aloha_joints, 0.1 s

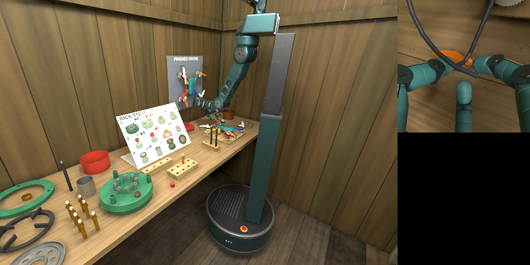R joints 22 20 67 -68 -105 -80, 345 -288 831, -32 -38 -87, 56 66 -50, 24, tips 0 -21 153, 18 10 152, -18 10 152. Torso joints 722. Base. Camera -160 1112 1352, 39 -83 -40, -90 -43 1
[0.384, 0.345, 1.165, -1.186, -1.841, -1.396, 0.16, 0.000, -0.021, 0.153, 0.018, 0.010, 0.152, -0.018, 0.010, 0.152, 0.722, 0.000, 0.000, 0.000]

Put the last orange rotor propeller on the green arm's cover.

[0.411, 0.345, 1.124, -1.181, -1.799, -1.368, 0.17, 0.000, -0.021, 0.153, 0.018, 0.010, 0.153, -0.018, 0.010, 0.152, 0.722, 0.000, 0.000, 0.000]
